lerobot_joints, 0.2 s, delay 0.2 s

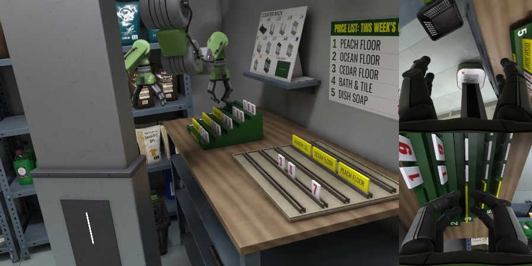R joints 5 30 37 38 133 133 10, 639 -245 170, -1 2 -100, -44 90 2, 16, tips 19 -16 146, 18 16 146, -18 16 147, -18 -16 146. L joints -10 47 -3 67 56 -143 156, 640 102 167, 0 0 -100, 0 -100 0, 126, tips 18 74 147, 18 -74 147, -18 -74 147, -18 74 147. Torso joints 792. Base. Camera -842 -469 503, 93 21 -31, 19 -98 -9
{"right_j1.pos": 5.5, "right_j2.pos": 30.4, "right_j3.pos": 36.6, "right_j4.pos": 37.8, "right_j5.pos": 132.5, "right_j6.pos": 132.7, "right_j7.pos": 9.8, "right_grip.pos": 13, "right_thumb_x.pos": 18.5, "right_thumb_y.pos": -16.0, "right_thumb_z.pos": 146.3, "right_index_x.pos": 18.4, "right_index_y.pos": 16.0, "right_index_z.pos": 146.1, "right_middle_x.pos": -18.4, "right_middle_y.pos": 16.2, "right_middle_z.pos": 146.8, "right_ring_x.pos": -18.4, "right_ring_y.pos": -15.9, "right_ring_z.pos": 146.4, "left_j1.pos": -9.7, "left_j2.pos": 46.9, "left_j3.pos": -2.9, "left_j4.pos": 66.6, "left_j5.pos": 56.2, "left_j6.pos": -143.1, "left_j7.pos": 156.0, "left_grip.pos": 100, "left_thumb_x.pos": 18.4, "left_thumb_y.pos": 74.0, "left_thumb_z.pos": 146.6, "left_index_x.pos": 18.4, "left_index_y.pos": -74.1, "left_index_z.pos": 146.5, "left_middle_x.pos": -18.4, "left_middle_y.pos": -74.1, "left_middle_z.pos": 146.5, "left_ring_x.pos": -18.4, "left_ring_y.pos": 74.1, "left_ring_z.pos": 146.5, "t1.pos": 792.4, "forward.pos": 0.0, "left.pos": 0.0, "turn_left.pos": 0.0}

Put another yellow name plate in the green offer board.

{"right_j1.pos": 12.8, "right_j2.pos": 9.1, "right_j3.pos": 56.1, "right_j4.pos": 45.1, "right_j5.pos": 123.8, "right_j6.pos": 144.0, "right_j7.pos": -5.2, "right_grip.pos": 13, "right_thumb_x.pos": 18.5, "right_thumb_y.pos": -15.9, "right_thumb_z.pos": 146.3, "right_index_x.pos": 18.4, "right_index_y.pos": 16.4, "right_index_z.pos": 146.1, "right_middle_x.pos": -18.4, "right_middle_y.pos": 16.5, "right_middle_z.pos": 146.7, "right_ring_x.pos": -18.4, "right_ring_y.pos": -16.2, "right_ring_z.pos": 146.4, "left_j1.pos": -9.7, "left_j2.pos": 47.0, "left_j3.pos": -3.0, "left_j4.pos": 66.5, "left_j5.pos": 56.0, "left_j6.pos": -142.8, "left_j7.pos": 155.7, "left_grip.pos": 100, "left_thumb_x.pos": 18.4, "left_thumb_y.pos": 74.0, "left_thumb_z.pos": 146.6, "left_index_x.pos": 18.4, "left_index_y.pos": -74.1, "left_index_z.pos": 146.5, "left_middle_x.pos": -18.4, "left_middle_y.pos": -74.1, "left_middle_z.pos": 146.5, "left_ring_x.pos": -18.4, "left_ring_y.pos": 74.1, "left_ring_z.pos": 146.5, "t1.pos": 792.4, "forward.pos": 0.0, "left.pos": -0.2, "turn_left.pos": 0.0}
